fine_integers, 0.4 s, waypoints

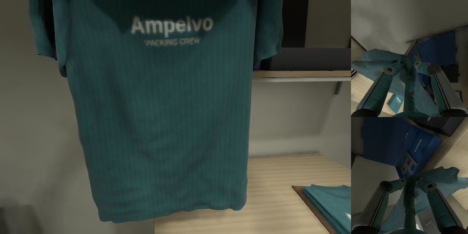R 489 -248 767, 87 12 -47, -48 7 -87, 0, tips 0 -8 148, 4 4 147, -5 6 147. L 488 142 768, 87 -13 -47, 48 7 87, 0, tips 0 10 148, 4 -5 148, -5 -3 148. Base. Head -8 18. Camera 116 -14 588, 94 -13 -31, -14 -99 0
48950,-24800,76711,-15304,15251,-7771,0,0,-849,14751,440,446,14699,-484,590,14726,48818,14183,76764,15299,15244,7761,0,0,1040,14777,409,-459,14784,-507,-325,14791,0,0,0,-1407,3143

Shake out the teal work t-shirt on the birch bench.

49125,-24878,68016,-15250,15234,-7837,5211,0,2664,12101,-3354,-1934,10610,3186,-1856,10640,48935,14189,68038,15241,15227,7822,5305,0,-2520,12116,-3441,1946,10464,3395,1961,10528,-1,0,0,-1409,3142
